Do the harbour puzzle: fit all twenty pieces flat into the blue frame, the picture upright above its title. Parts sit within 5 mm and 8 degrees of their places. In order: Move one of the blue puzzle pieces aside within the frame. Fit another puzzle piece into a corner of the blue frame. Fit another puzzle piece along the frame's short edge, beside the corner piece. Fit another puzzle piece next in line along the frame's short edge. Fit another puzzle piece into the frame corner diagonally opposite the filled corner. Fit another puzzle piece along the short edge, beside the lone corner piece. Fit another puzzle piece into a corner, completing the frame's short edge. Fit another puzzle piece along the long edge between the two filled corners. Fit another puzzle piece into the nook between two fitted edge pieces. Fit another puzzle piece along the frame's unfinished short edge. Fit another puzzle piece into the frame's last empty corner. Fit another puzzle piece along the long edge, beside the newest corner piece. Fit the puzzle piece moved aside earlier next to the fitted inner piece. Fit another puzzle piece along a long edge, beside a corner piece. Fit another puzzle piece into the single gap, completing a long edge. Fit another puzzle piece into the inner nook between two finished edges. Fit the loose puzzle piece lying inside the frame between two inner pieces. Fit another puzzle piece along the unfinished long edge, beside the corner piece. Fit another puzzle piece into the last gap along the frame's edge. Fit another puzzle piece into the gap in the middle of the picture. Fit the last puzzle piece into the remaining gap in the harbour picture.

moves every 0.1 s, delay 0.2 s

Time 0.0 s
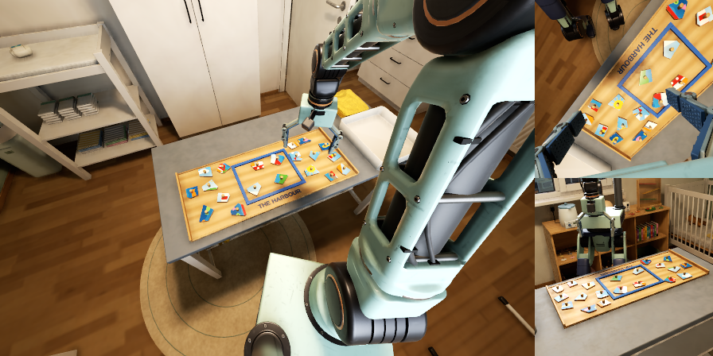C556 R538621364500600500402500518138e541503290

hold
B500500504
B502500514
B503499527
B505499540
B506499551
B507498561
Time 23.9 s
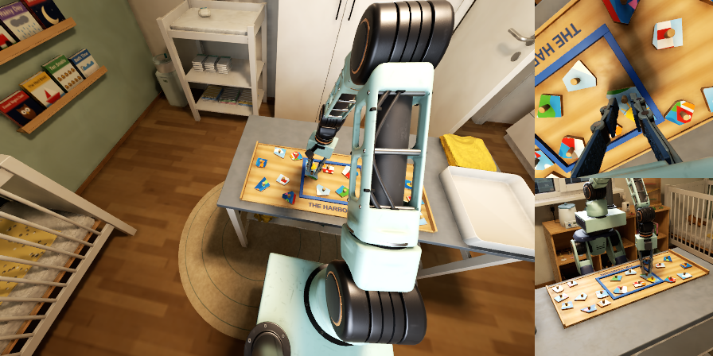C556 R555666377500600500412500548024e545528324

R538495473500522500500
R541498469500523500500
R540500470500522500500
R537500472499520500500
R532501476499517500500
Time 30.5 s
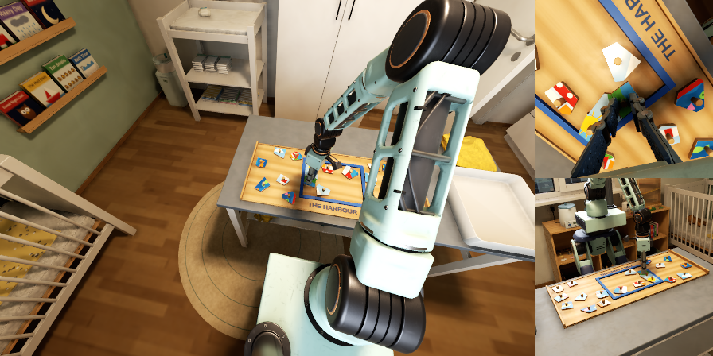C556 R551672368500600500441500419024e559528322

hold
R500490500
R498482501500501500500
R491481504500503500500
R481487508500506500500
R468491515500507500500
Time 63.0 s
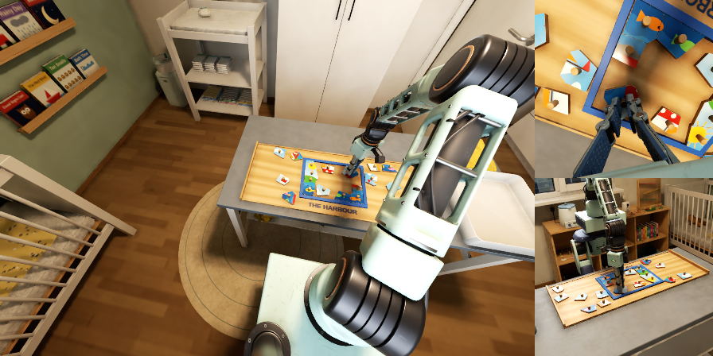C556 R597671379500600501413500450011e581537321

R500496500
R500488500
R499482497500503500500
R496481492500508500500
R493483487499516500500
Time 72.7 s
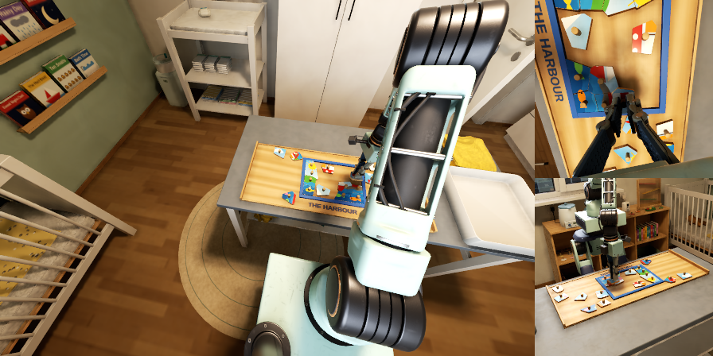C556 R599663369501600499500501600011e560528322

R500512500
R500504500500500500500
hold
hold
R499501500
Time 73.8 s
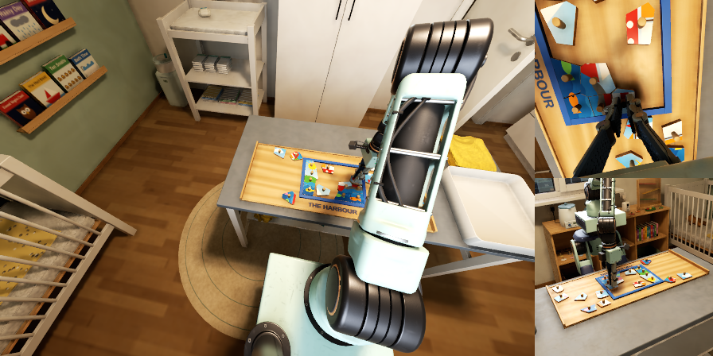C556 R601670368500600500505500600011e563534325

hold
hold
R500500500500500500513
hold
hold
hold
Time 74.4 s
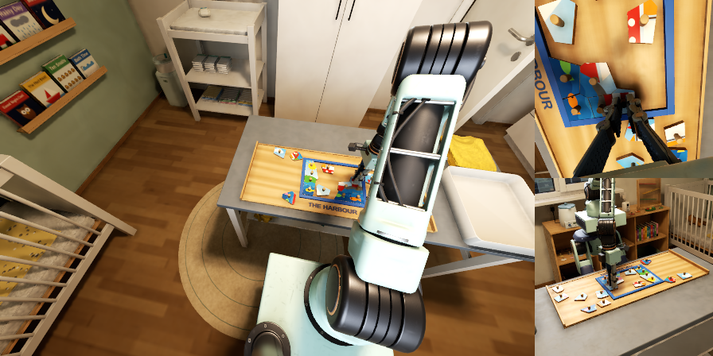C556 R601671368500600500505500600011e563534326

hold
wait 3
R501491500
R502482499
R509481496500499500500
R518486492
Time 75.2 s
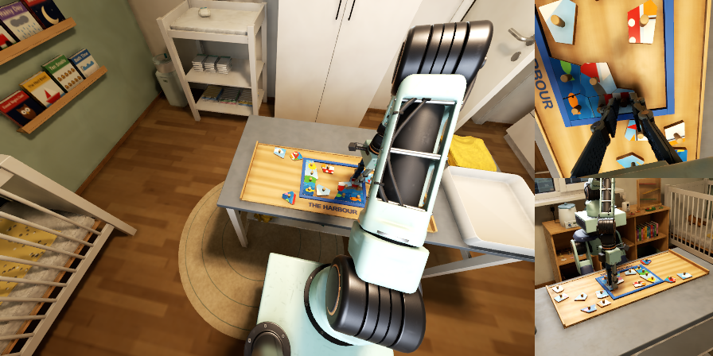C556 R601670368500600500505500600024e563533325

R532492487500499500500
R544495482
R553498478500499500500
R559500476500498500500
R560500474
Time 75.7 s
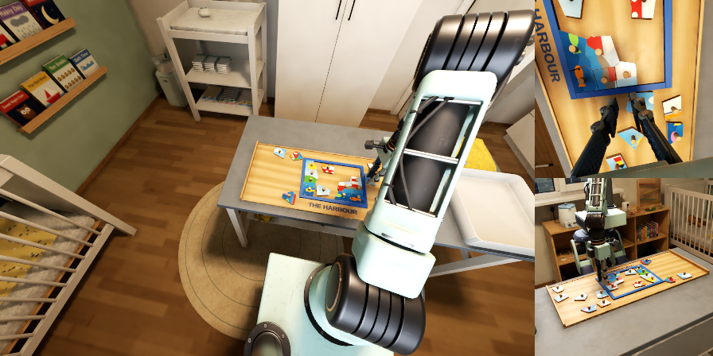C556 R615663363501600500503500600024e570530320

R559500475500499500500
R553500478500499500500
R548501480
R536505485500499499500
R523509490
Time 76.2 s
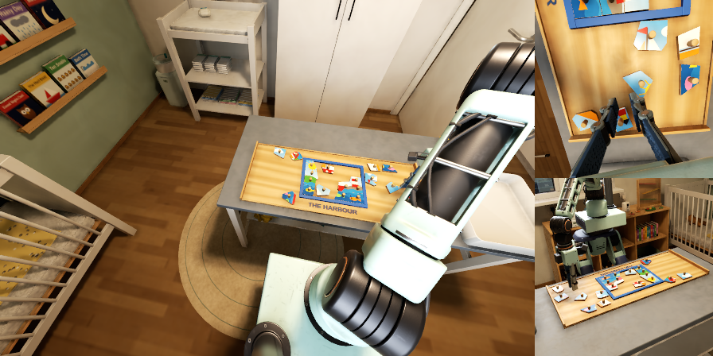C556 R646663349500600500501500600024e589537315

R511507495
hold
hold
hold
R500507500
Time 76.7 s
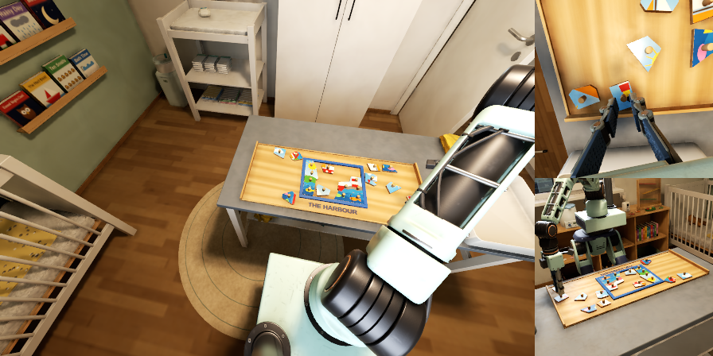C556 R658666345500600500500500600024e596542313

R500513500
R500514500
R500511500
hold
R500502500
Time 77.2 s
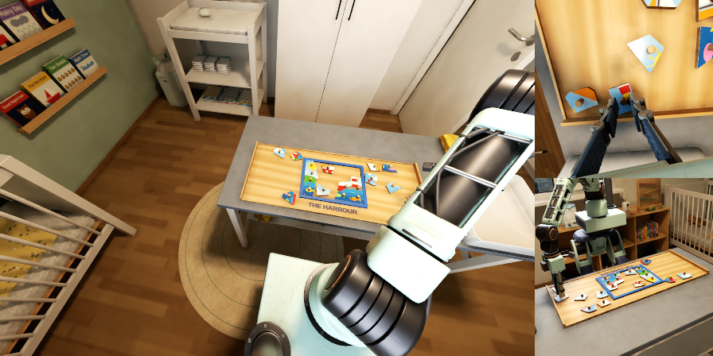C556 R658670345500600500500500600024e597544313

hold
hold
R500500500500500500476
hold
hold
hold
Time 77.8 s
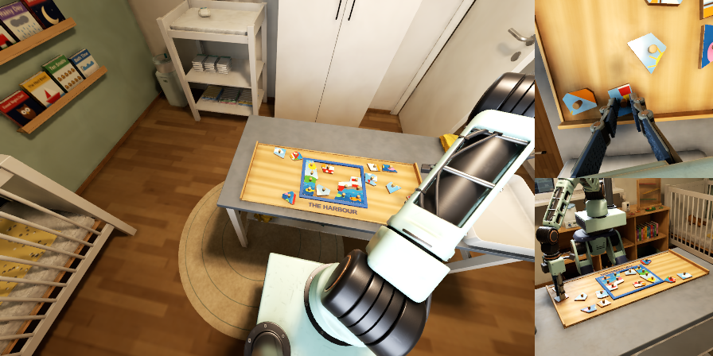C556 R658671345501600500500500600023e597545314

hold
hold
R500496500
R500488500
R496482502500497500500
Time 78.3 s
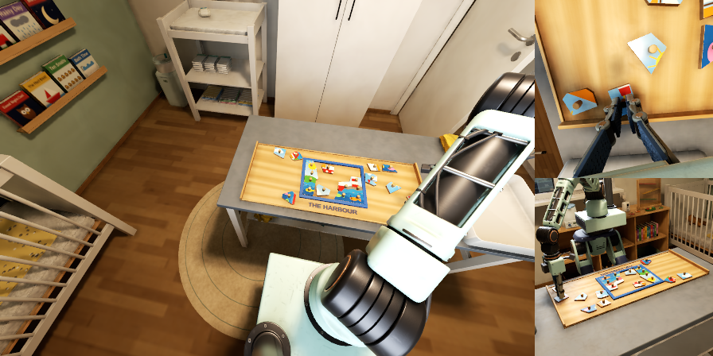C556 R658671345501600500500500600011e597545314

R491481505500491500500
R483483512500485500500
R472488520500480501500
R463493526499475501500
R459497528499472500500
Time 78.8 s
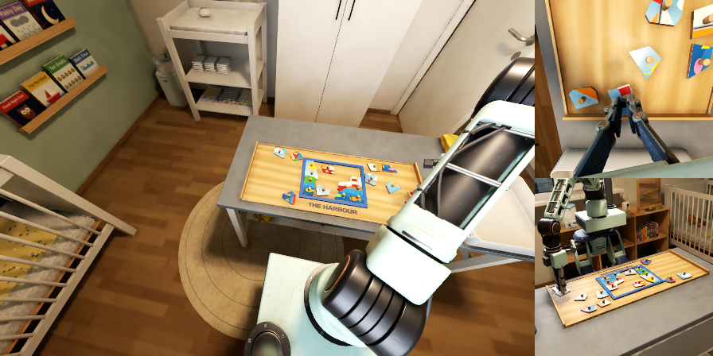C556 R654663347501600500487500599011e593538312

R455500530500469500500
R453500532501468501500
R455500531500469501500
R455500530500469500500
R457500530500471500500
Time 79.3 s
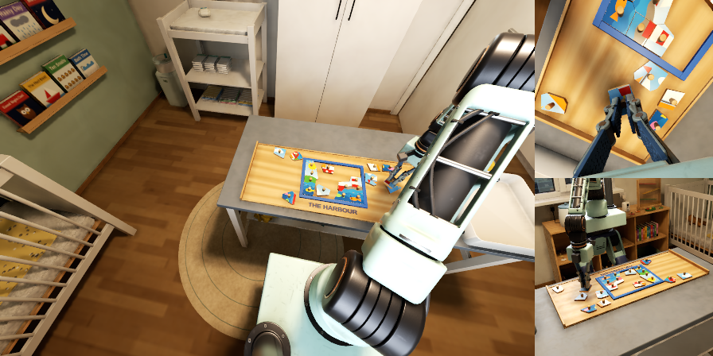C556 R630661363500600500437500578011e584534316

R461500527501474501500
R468502522501477501500
R478506515500483500500
R486512509500489500500
R494517504500495501500
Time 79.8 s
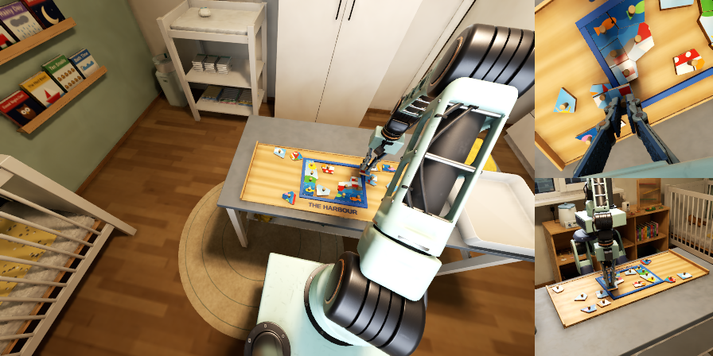C556 R609662377500600500407500536011e576533320

R499515501
R500508500501500500500
hold
hold
hold
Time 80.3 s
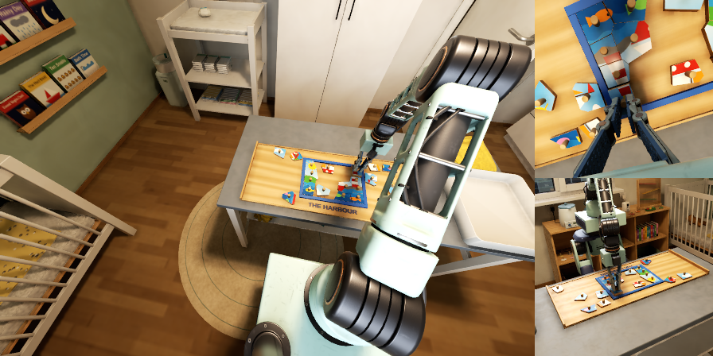C556 R605668380500600500403499526011e576538323

R501501500
R501502500500499500500
R500504500
R500506500
R500507500
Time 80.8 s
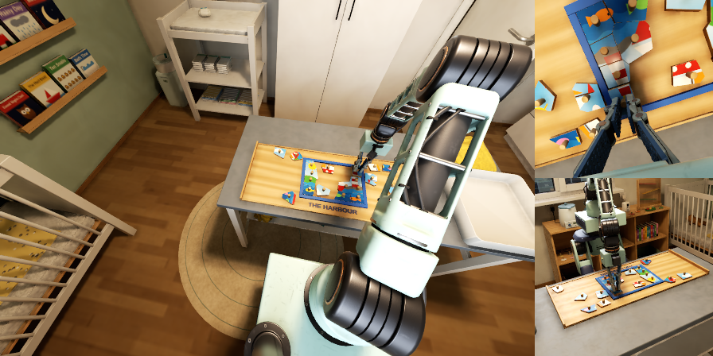C556 R605669380500600501403500525011e576538323

R501505501
hold
hold
hold
R500500500500500500513
hold
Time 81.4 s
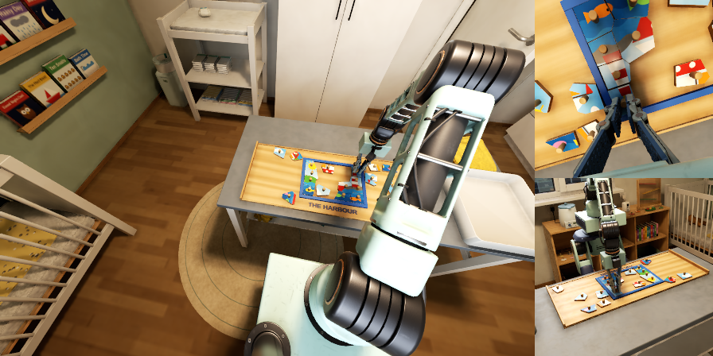C556 R605671380500600501403500525011e577539324

hold
hold
hold
hold
R499491500
R498483500
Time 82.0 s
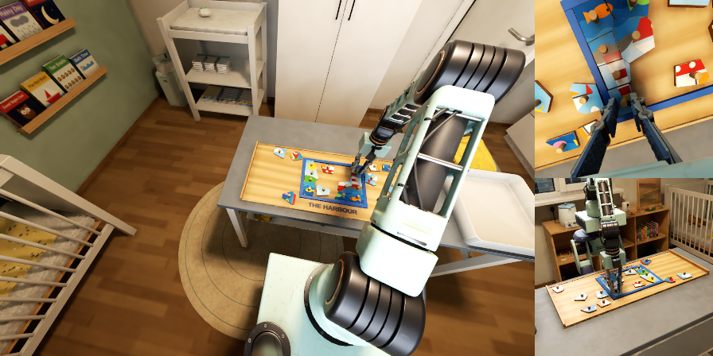C556 R605671380500600501403500525024e577539324

R491482503
R481486507
R468491511
R457495514
R448499517
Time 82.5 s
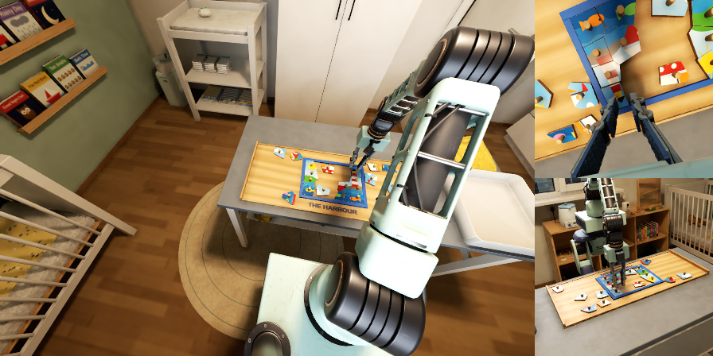C556 R599664382500600501403500525024e573535322

R444500519
R442500520
R439500521500500500500
R440500520
R438500520
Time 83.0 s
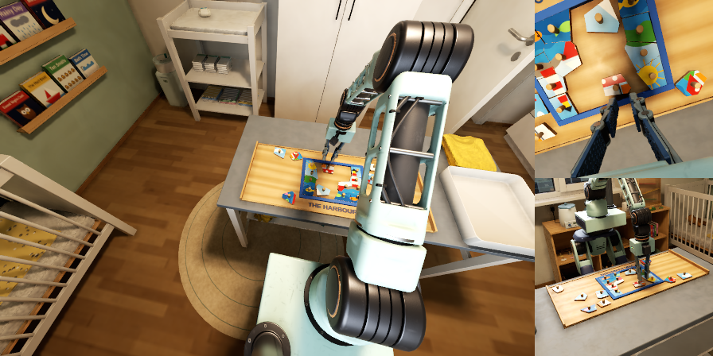C556 R569663392500600501403500525024e558534327

R441500520
R443500520500501500500
R446500518
R453500515
R461500513
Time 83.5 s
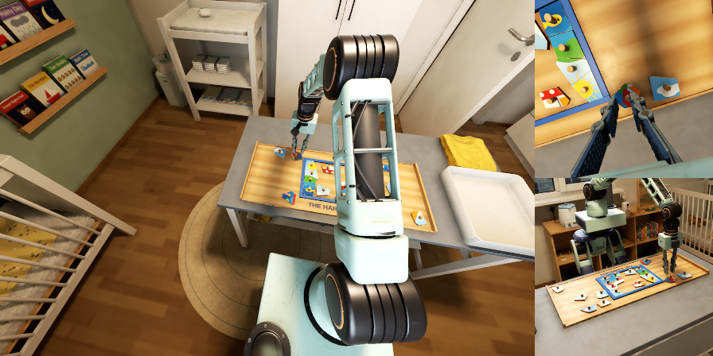C556 R537663403501600500403501526024e539540332

R469502511
R479505508
R487509504
R495507502
hold
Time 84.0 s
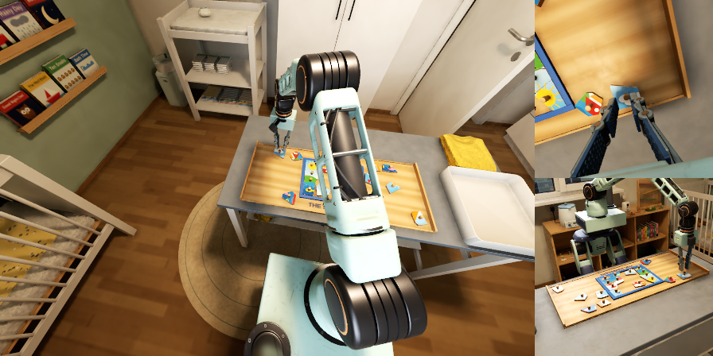C556 R519664408501600500403501526024e529547335

hold
hold
R500507500
R500513500
R500514500
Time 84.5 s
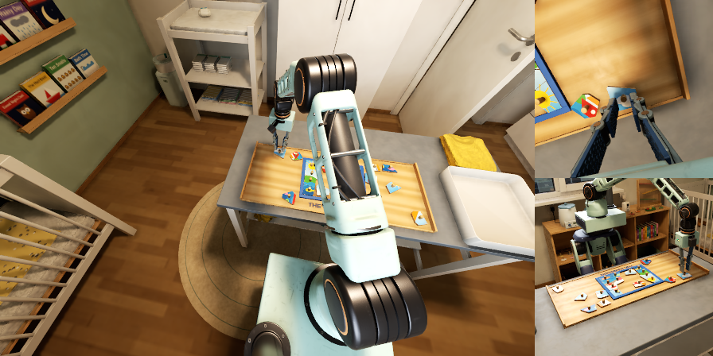C556 R518666409500600501403500526024e528548335

R500511500
R500506500
R500502500
hold
hold
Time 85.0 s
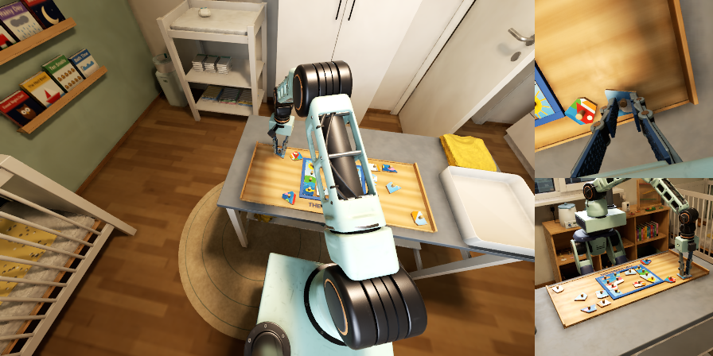C556 R518671409500600500403500526024e528552337

R500500500500500500476
hold
hold
hold
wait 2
R500496500
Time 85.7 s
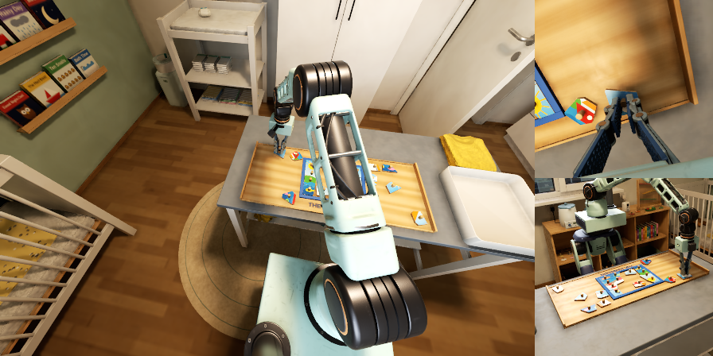C556 R518671409500600500403500526011e528552337

R500488500
R504482499
R510481496500499500500
R520484492
R531487489499499500500
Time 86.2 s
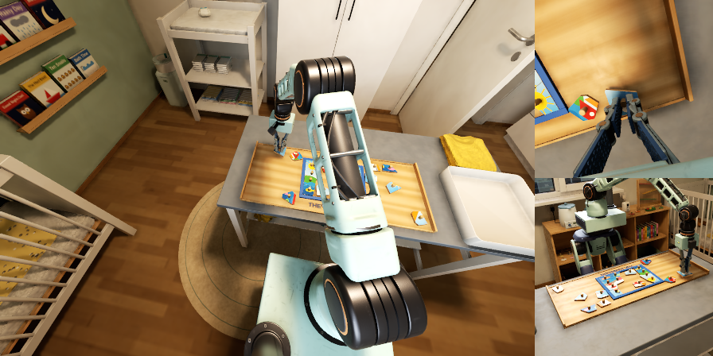C556 R519667409500600501403500526010e529549336

R542492485
R549497482500499500500
R552500480500498500500
R554500479
R556500479499499500500
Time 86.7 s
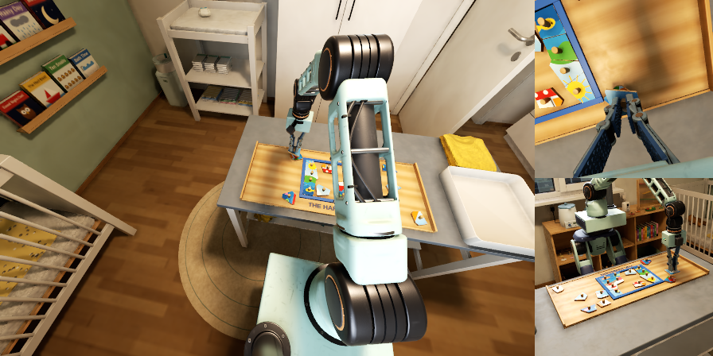C556 R538661402500600501403500524010e539538331

R558500479499499500500
R556500480500498500500
R554500480
R550499481500499499500
R546500483
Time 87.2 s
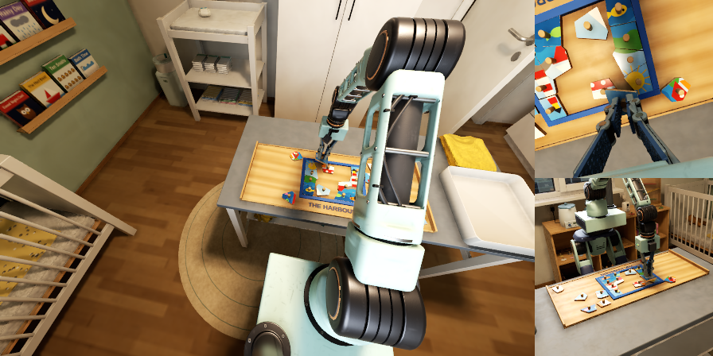C556 R568661391499600500402499521010e556533326

R536502487500499499500
R525507491
R514512494499499500500
R506517498
R502515500
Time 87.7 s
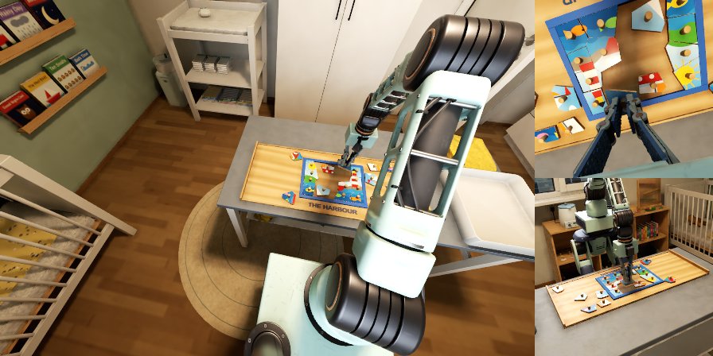C556 R590663383500600501402500519010e568532323

R501507500501500499500
hold
hold
hold
R500501501
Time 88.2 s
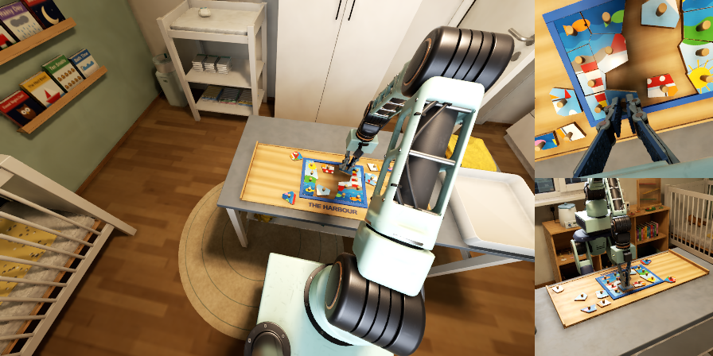C556 R592668382501600500402500518010e569535325

R500502501
R500505501
R500507500
R501507500
R502505500
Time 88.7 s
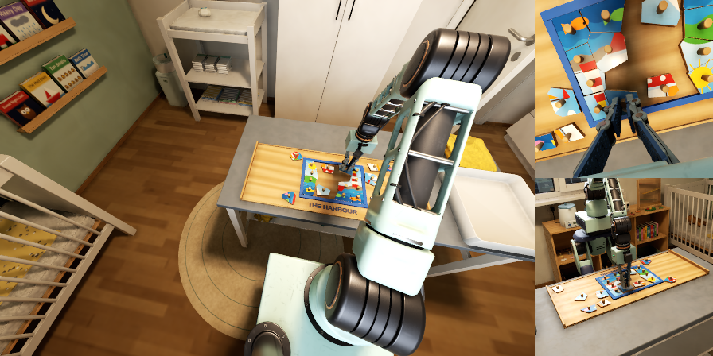C556 R592670382501600500402500519010e570536325

hold
hold
hold
R500500500500500501513
hold
R500500500
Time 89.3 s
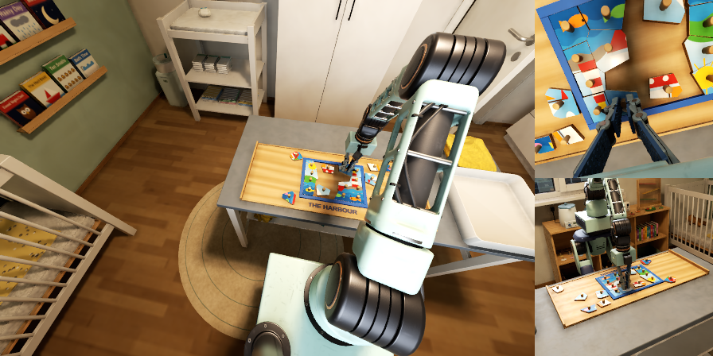C556 R593671382500600500402500519010e570538326

hold
hold
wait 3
R500491500
R499482499
R493481493500501500500
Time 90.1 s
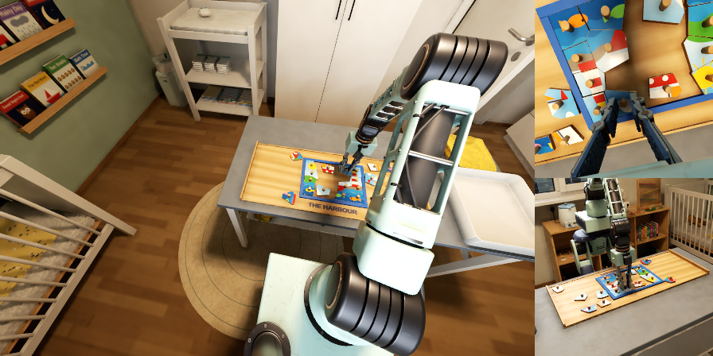C556 R593671382500600500402500519024e571538326

R484487486500502500500
R474492477500502500500
R466495469499502500500
R462497465499503500500
R463499465500503500500
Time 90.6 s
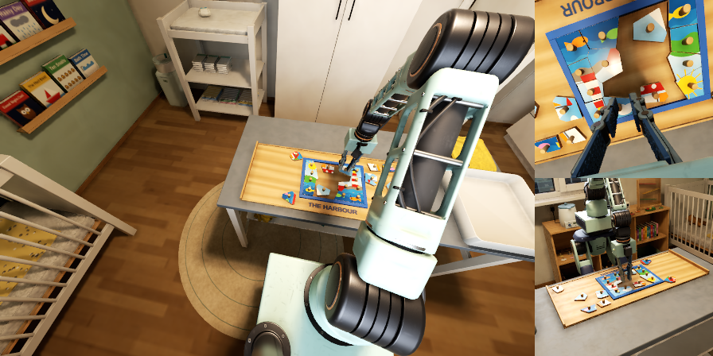C556 R586664376500600501402500521024e566529320

R467500469500502500500
R471501473499502500500
R479505481
R487509489
R493507494
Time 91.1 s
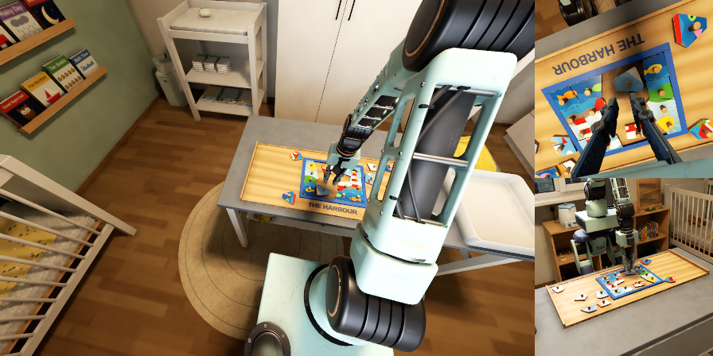C556 R567663359500600501403500525024e555519313

hold
R500500500
hold
R500501500
R500507500
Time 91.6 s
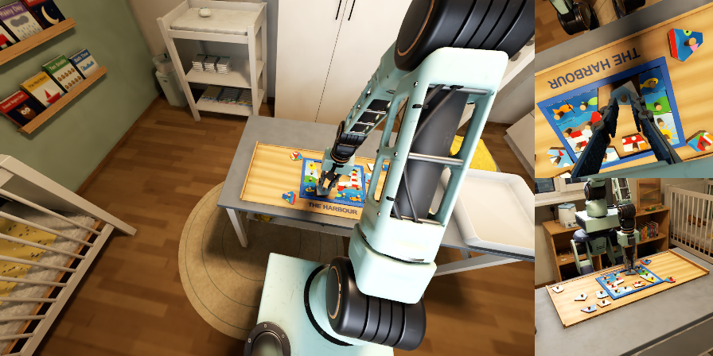C556 R564666356500600500403500525024e554519314

R500513501
R500514501
R500510500
R500505499
hold
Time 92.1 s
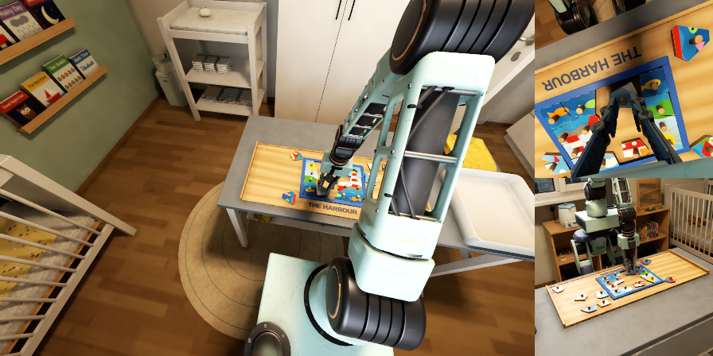C556 R564670356500600500403500525024e555522317

hold
R500500501500500500476
hold
R500500500
hold
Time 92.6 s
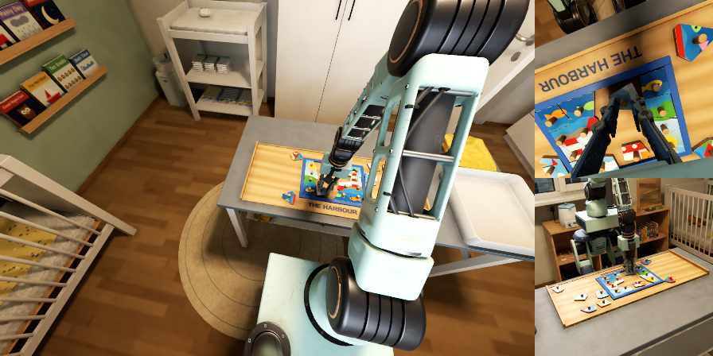C556 R564671356500600500403500525020e555523318

hold
hold
R500499500
R501492500
R502485501
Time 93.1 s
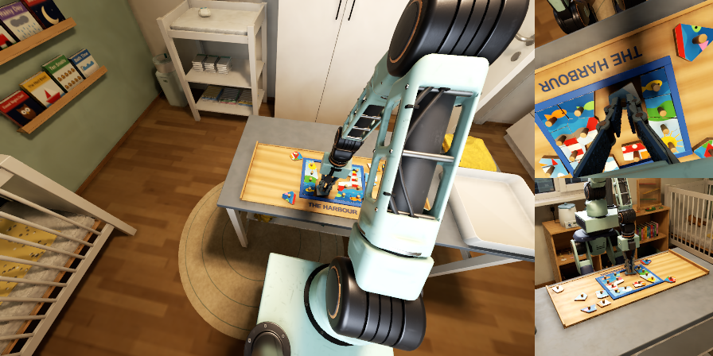C556 R564671356500600500403500525010e555523318

R506482504
R512482508
R519485513
R525490517
R529495519
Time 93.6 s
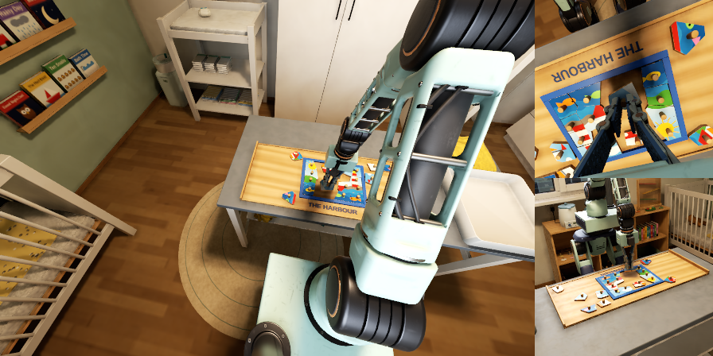C556 R568663358500600500403500525010e555519314

R530499520
R529500520
R527501518501499500500
R522505514
R516510510
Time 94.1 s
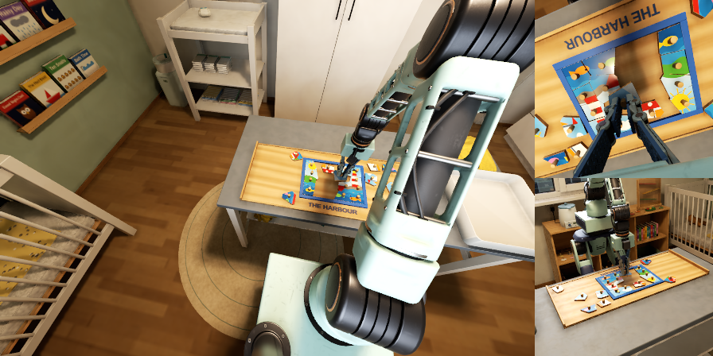C556 R583661369500600500403500525010e563523316

R509514507500500499500
R504517503
R501512500
hold
hold
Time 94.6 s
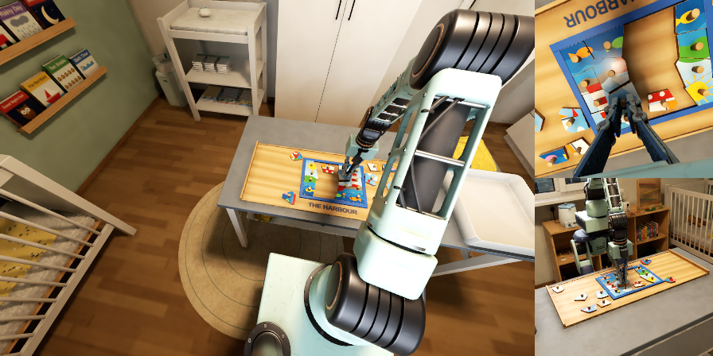C556 R589668373500600500403500525010e568530321

hold
R500501501
R500502501
R499505500
R500507500
R501506500
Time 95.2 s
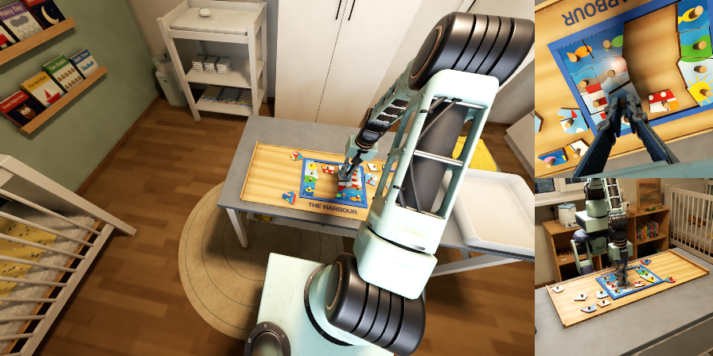C556 R589669373500600500403500525010e568531321

R502504501
R502503500
hold
R500500500
hold
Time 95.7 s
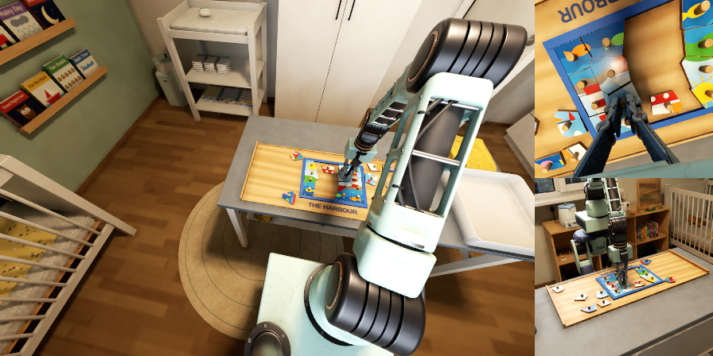C556 R590671373500600500403500525010e569533323

R500500500500500500513
hold
hold
hold
hold
hold
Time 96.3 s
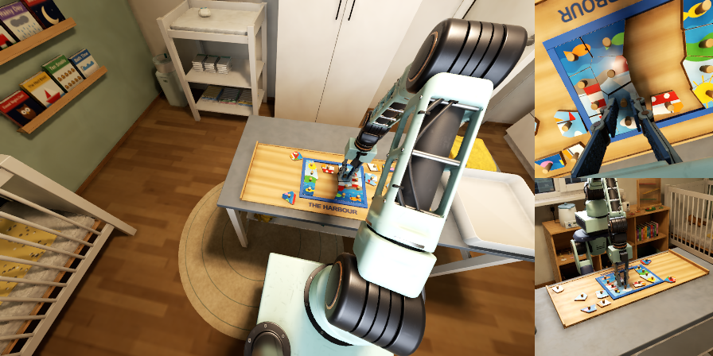C556 R590671373500600500403500525024e569533323

R500490500
R502482500500501500500
R510481502500503500500
R520487504500503500500
R534492508500504500500
R545495511500505500500
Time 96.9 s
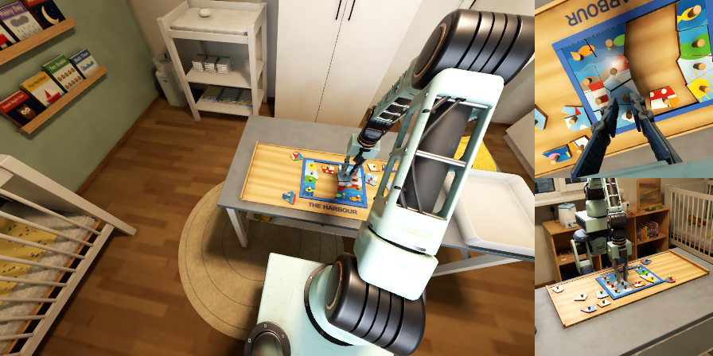C556 R592665374500600500404500527024e569530320

R555498513500505500500
R561500514500505500500
R561501513500505500500
R558501513501505500500
R552500511501504500500
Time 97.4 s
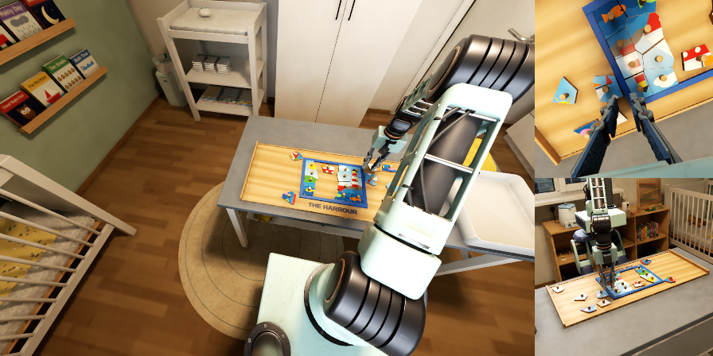C556 R617663380500600500406500535024e581539322

R543501509501503499500
R530505507501502499500
R518508505500501499500
R509506503500501499500
hold
